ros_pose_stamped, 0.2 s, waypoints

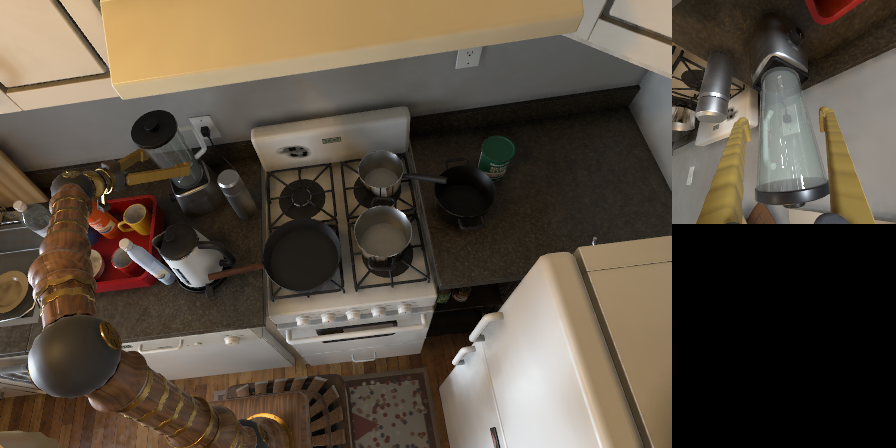R 829 161 268, 66 -39 -64, 51 86 0, 140. Camera -27 -409 1356, 46 5 -89, -9 -99 -11
pose: {position: {x: 0.8288, y: 0.1606, z: 0.2679}, orientation: {x: 0.238, y: 0.872, z: -0.113, w: 0.411}}
gripper: {position: 0.1400}

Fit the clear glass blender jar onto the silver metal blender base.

pose: {position: {x: 0.7996, y: 0.1782, z: 0.2780}, orientation: {x: 0.243, y: 0.896, z: -0.100, w: 0.357}}
